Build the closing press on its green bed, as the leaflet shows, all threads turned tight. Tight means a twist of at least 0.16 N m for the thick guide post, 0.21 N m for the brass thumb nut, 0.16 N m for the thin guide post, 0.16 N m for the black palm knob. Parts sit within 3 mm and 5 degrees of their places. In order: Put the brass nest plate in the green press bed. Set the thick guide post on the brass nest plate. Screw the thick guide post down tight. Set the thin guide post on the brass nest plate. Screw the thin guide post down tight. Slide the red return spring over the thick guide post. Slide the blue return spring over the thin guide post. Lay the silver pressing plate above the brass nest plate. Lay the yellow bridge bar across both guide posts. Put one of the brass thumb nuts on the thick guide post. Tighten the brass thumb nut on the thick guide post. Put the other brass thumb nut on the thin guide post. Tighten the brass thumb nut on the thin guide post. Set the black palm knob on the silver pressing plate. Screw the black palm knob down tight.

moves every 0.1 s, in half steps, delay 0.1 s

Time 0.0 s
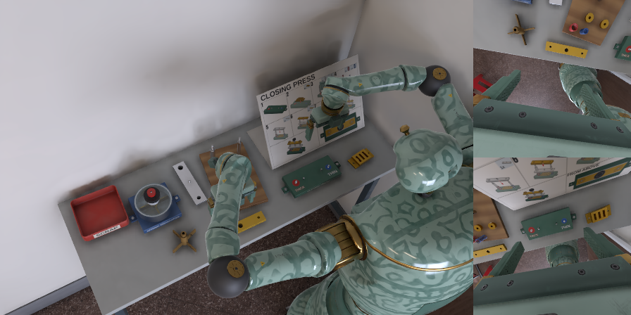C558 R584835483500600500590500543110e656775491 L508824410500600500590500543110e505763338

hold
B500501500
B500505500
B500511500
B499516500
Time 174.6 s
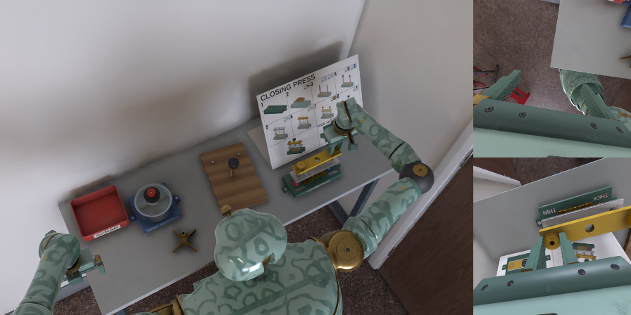C558 R597856481501600501406501465027e636795419 L405834359500600501591500542110e413750293

R501502498502616501500
R501502498502616501500
R500502500499616502500
R500502500499616502500
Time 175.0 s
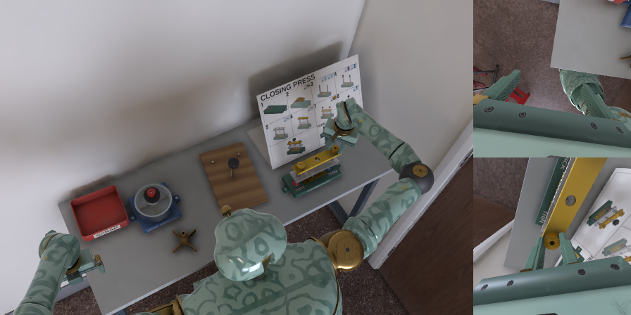C558 R597856481501600501420500560027e636796419 L405834359500600501591500542110e413750293

R500502500501616503500
R500502500501616503500e502496501
R500502500500616500500
R500502500500616500500
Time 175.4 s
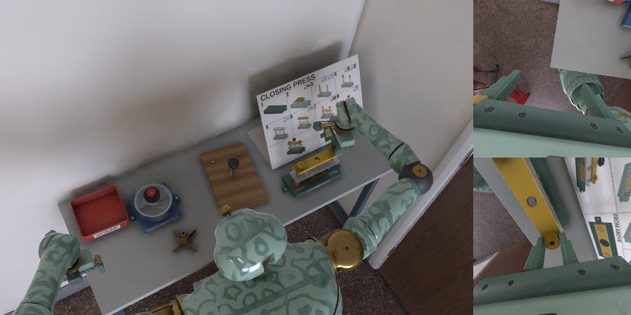C558 R597856481501600500496500600027e636796420 L405834359500600501591500542110e413750293

R500502500502616501500
R500502500502616501500
R502502501501616503500
R502502501501608503500
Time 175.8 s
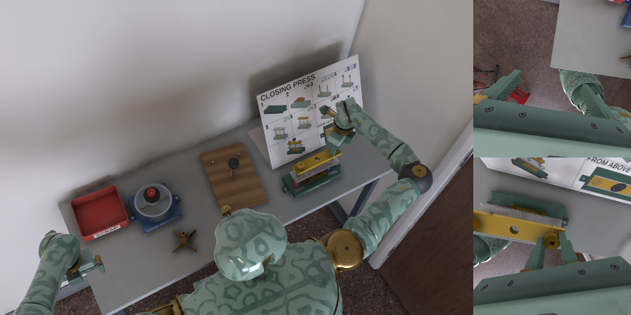C558 R597856481501600500567499574027e636797420 L405834359500600501591500542110e413750292

R500502500500566500500
R500502500500522500500
hold
hold
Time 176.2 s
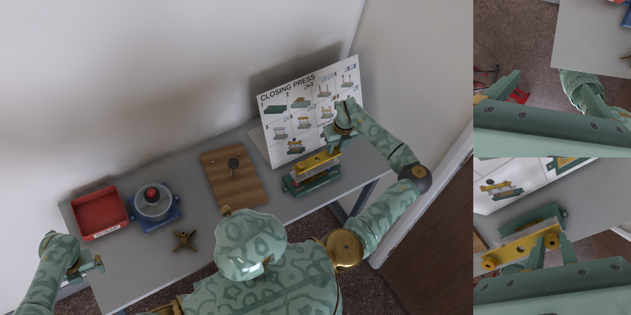C558 R597856481501600500595499531027e636798420 L405834359500600501591500542110e413750292

R500500500500500500500
hold
hold
hold
R500498500500500500500
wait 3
R500500500500500500513
hold
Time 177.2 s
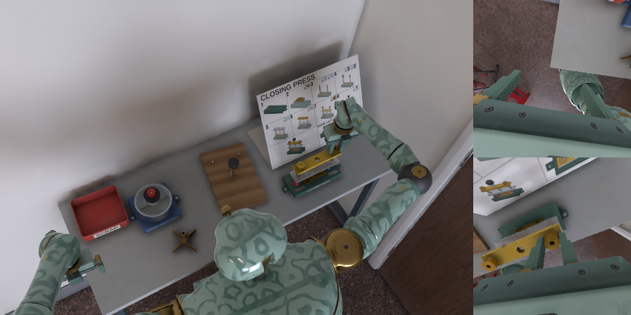C558 R597856481501600500595499531030e636798420 L405834359500600501591500542110e413750292

hold
hold
R501498498500488500500
R501500498502446501500
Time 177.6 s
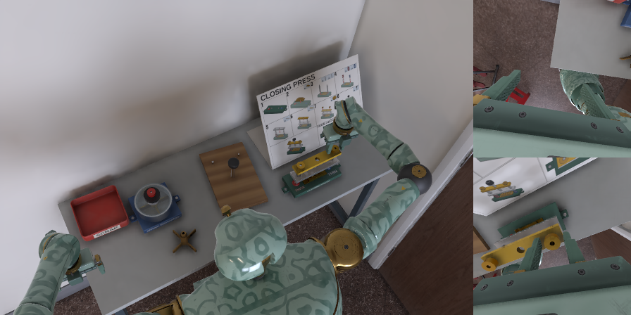C558 R597856481501600500595499532040e636798420 L405834359500600501591500542110e413750292

R501502498502404501500
R501502498500386500500
R500500500500384500500
R500500500501384498500
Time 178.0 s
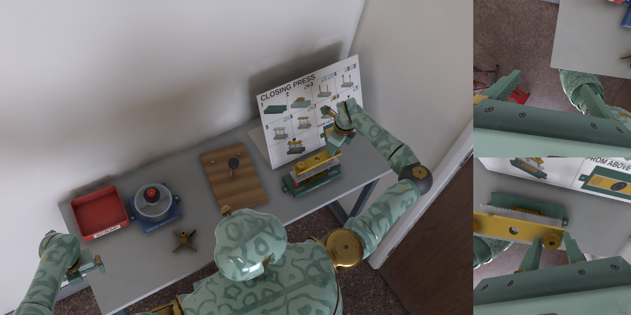C558 R597856481500600500550500586040e636798419 L405834359500600500591500542110e413750292

R501500498501384498500
R501498498500384500500e502488501
R500498500500384500500
R500498500501386498500
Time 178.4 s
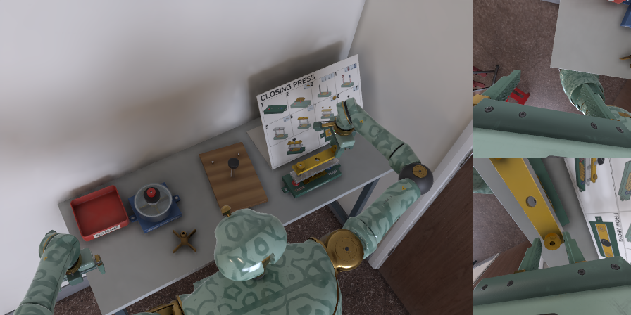C558 R597856481500600500465500594040e636797419 L405834359500600501591500542110e413751292

R501500498501386498500
R501498498500384500500
R500498500500384500500
R500500500500384500500
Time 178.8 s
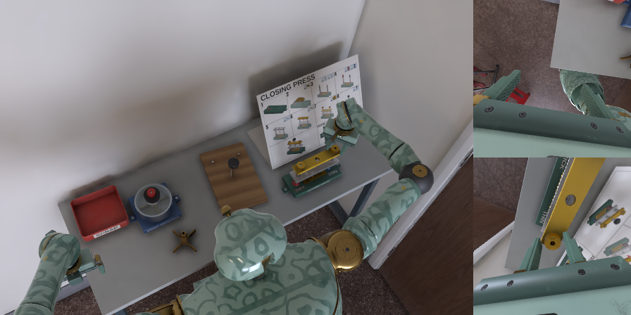C558 R597856481501600500405500532040e636796419 L405834359500600501591500542110e413751292

R498500499500384500500
R498498499500384500500e500492500
R500498500501384498500
R503500499501384498500
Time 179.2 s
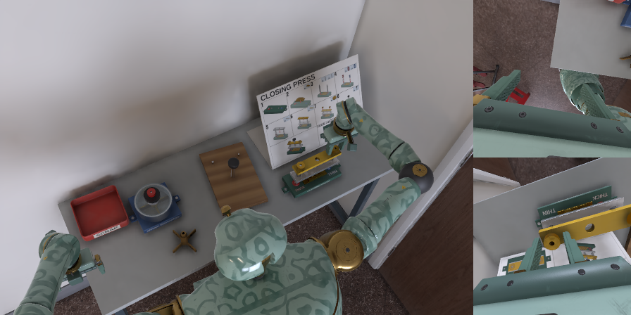C558 R597856481500600500415500447040e636796419 L405834359500600500591500542110e413750292

R501500498500384500500
R500500500500384500500
R500500500500384500500
R500498500500384500500e499492502
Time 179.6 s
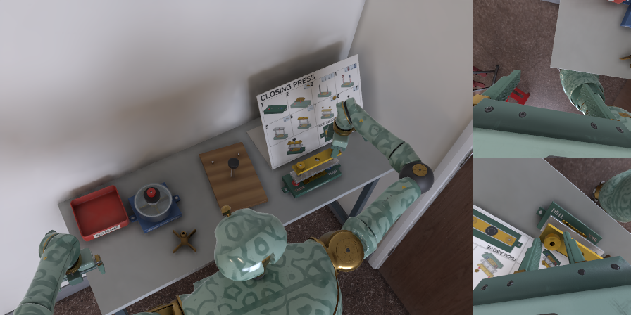C558 R597856481501600500499500400040e636795419 L405834359500600500591500542110e413750293

R500498500500384500500
R501500498500384500500
R501500498501386498500
R500498500501386498500
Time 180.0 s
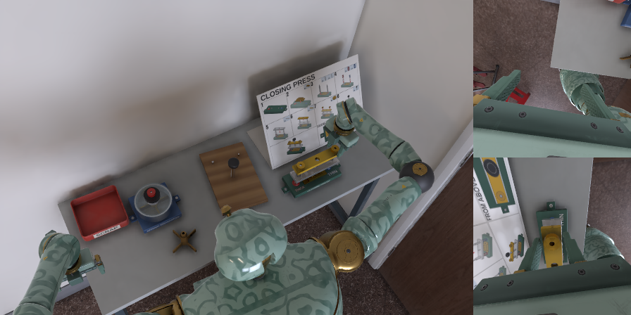C558 R597856481501600501576500435040e636794419 L405834359500600500591500542110e413750293

R500498500500396500500e497490501 Le502500501
R501500498500438500500
R501498498500480500500
hold
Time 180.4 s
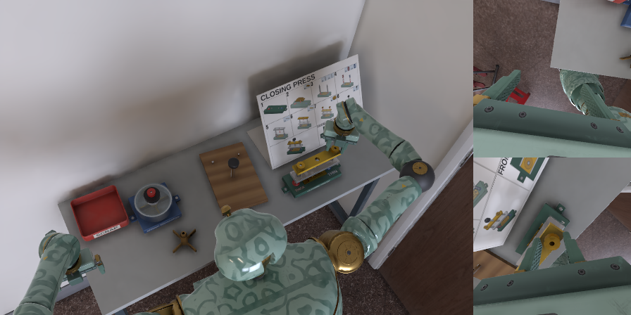C558 R597856481500600501598500480040e636793419 L405834359500600500591500542110e413750293

hold
R500500500500500500460
hold
hold
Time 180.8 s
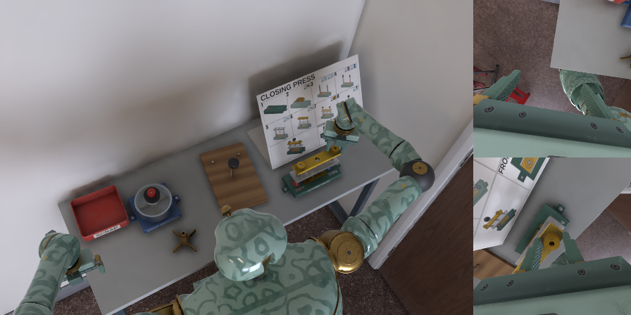C558 R597856481500600500598500480026e636793419 L405834359500600500591500542110e413750293

hold
R500500500500512500500
R500500500500554500500
R501500498500596500500
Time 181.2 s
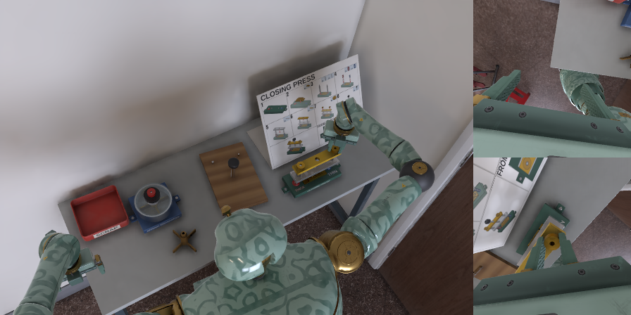C558 R597856481501600500596500471026e635793419 L405834359500600501591500542110e413750293

R501500498500612500500
R501500498499616502500
R500500500499616502500
R500500500500616500500
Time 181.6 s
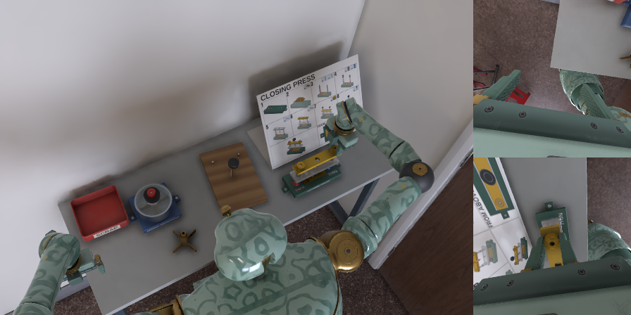C558 R597856481500600500531500405026e636795419 L405834359500600501591500542110e413750293

R500500500500616500500
R500500500500616500500e503498499
R501500498500616500500
R500500500500616500500
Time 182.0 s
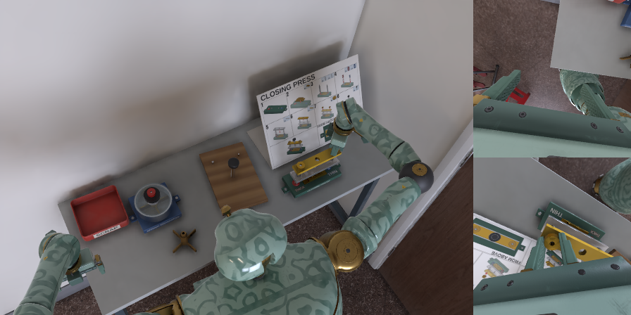C558 R597856481501600500455500410026e636795419 L405834359500600501591500542110e413750293

R500500500500616500500
R500500500500614500500
R500500500502614501500
R500500500502616501500e503496499
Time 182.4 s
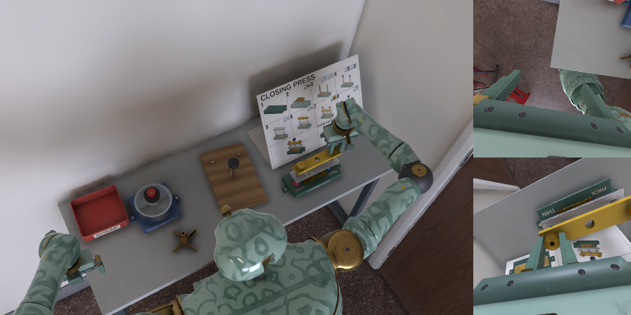C558 R597856481501600500401501488025e636797419 L405834359500600501591500542110e413750293

R501500498499616502500
R500500500499616502500
R500500500500616500500
R500500500502616501500
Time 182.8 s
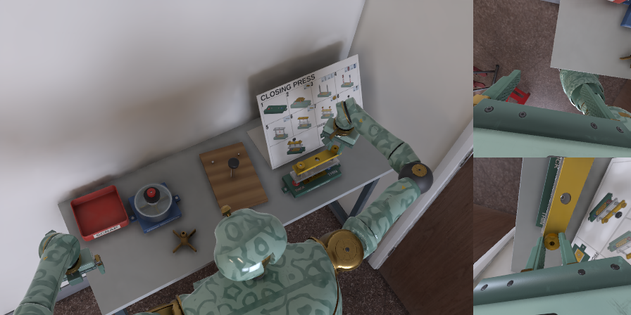C558 R597856481501600500421501561025e636796419 L405834359500600500591500542110e413750293

R500500500502616501500
R500500500501616503500
R500500500501616503500
R500500500500616500500
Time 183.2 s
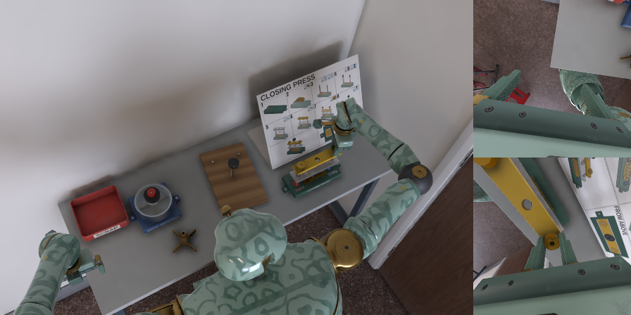C558 R597856481500600500508500600025e636798419 L405834359500600501591500542110e413750293

R500500500500616500500
R500500500502616501500e504498497
R501500498502616501500
R500500500500604500500
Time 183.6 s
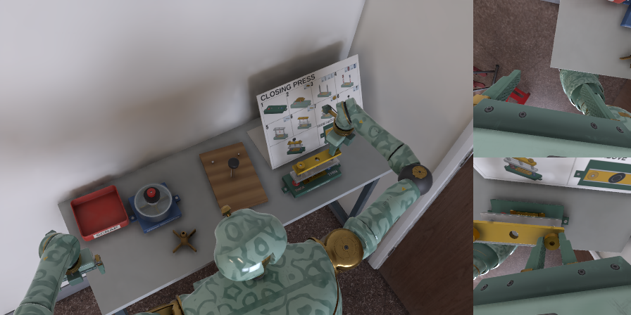C558 R597856481501600500576499565025e636798419 L405834359500600501591500542110e413750293

R500500500500562500500
hold
hold
R500498500500500500515
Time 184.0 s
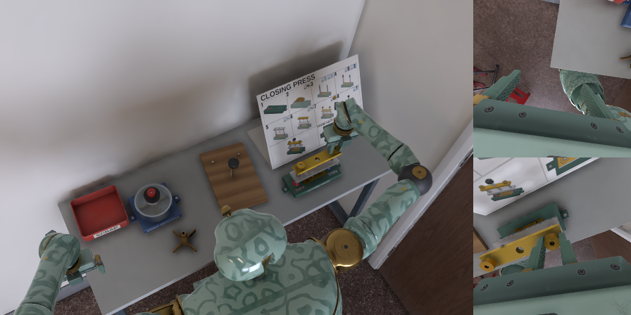C558 R597856481501600500595499532025e636799419 L405834359500600501591500542110e413750292

hold
hold
R501500498500470500500
R501500498500426500500
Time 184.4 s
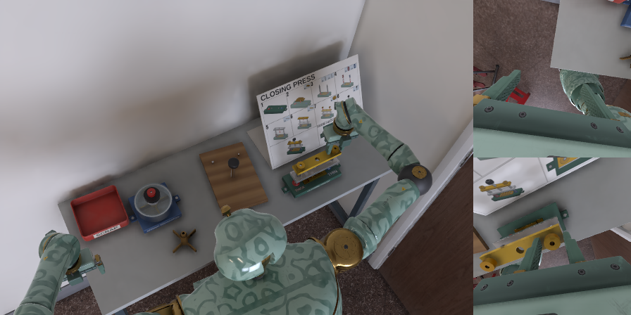C558 R597856481501600500594499535040e636798419 L405834359500600500591500542110e413750292

R501500498500398500500
R500498500500390500500
R500498500500390500500e500492500
R500500500500390500500
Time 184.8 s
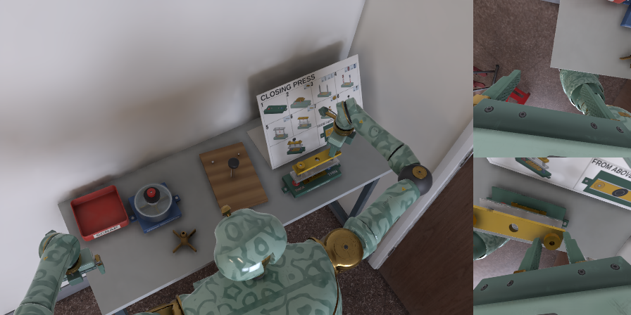C558 R597856481500600500544500590040e636798419 L405834359500600500591500542110e413750292

R501500498502390501500
R501500498503388499500
R500498500501388498500
R500498500500390500500
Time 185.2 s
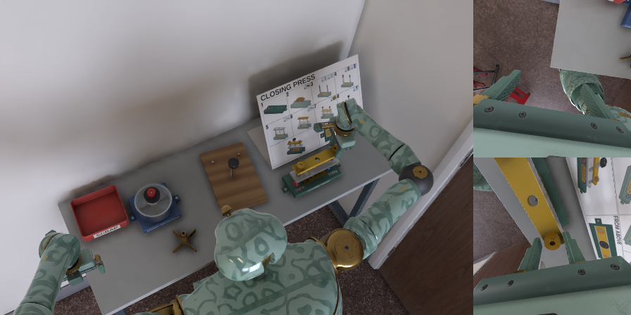C558 R597857481500600500452500588040e636798419 L405834359500600500591500542110e413750293

R500498500500390500500e499494502
R500500500501390498500
R501500498501390498500
R501500498500390500500
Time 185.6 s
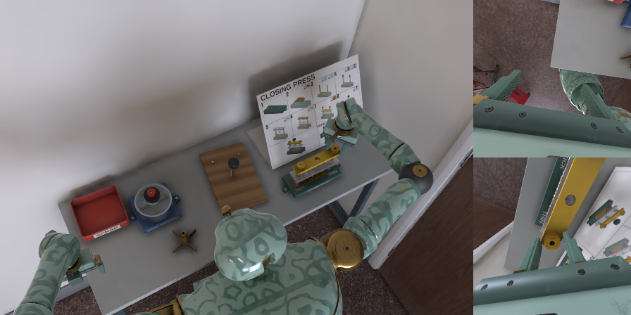C558 R597857481501600500405500532040e636797419 L405834359500600501591500542110e413750293

R500498500500390500500e502490501
R500498500500390500500
R500498500500388500500
R501500498500388500500
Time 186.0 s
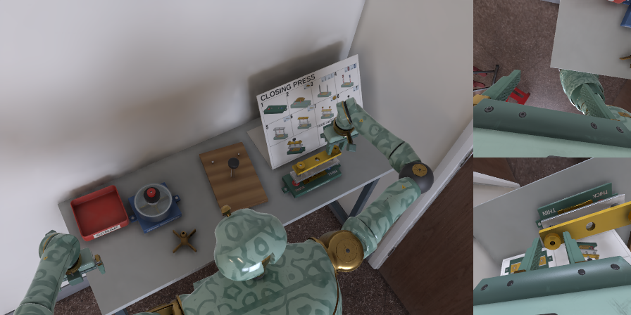C558 R597856481500600500419500442040e636795419 L405834359500600500591500542110e413750293

R501500498502390501500
R500500500502390501500
R498498499501390498500
R498498499501390498500e499492502
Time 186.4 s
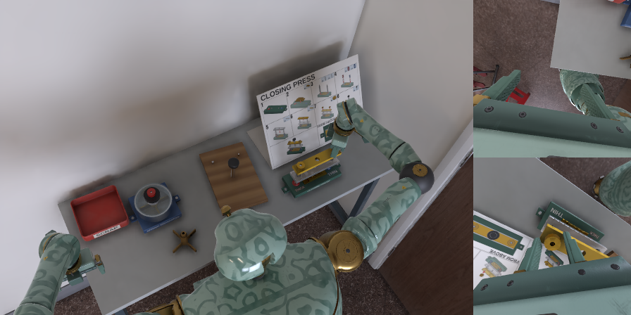C558 R597856481500600500490501401040e636795419 L405834359500600500591500542110e413750293

R500500500500390500500
R502498501500390500500
R501500498501390498500
R501500498501390498500
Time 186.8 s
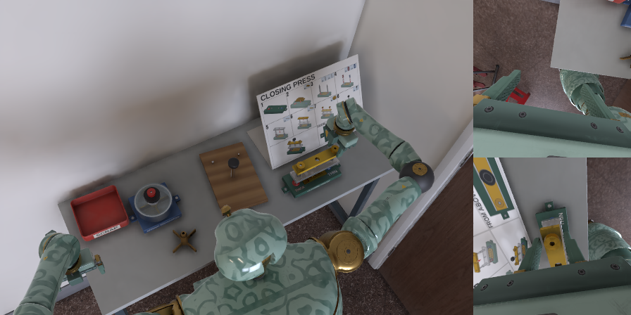C558 R597856481500600500559500419040e636794419 L405834359500600500591500542110e413750293

R501500498500418500500
R500498500500464500500
R500498500500492500500
hold
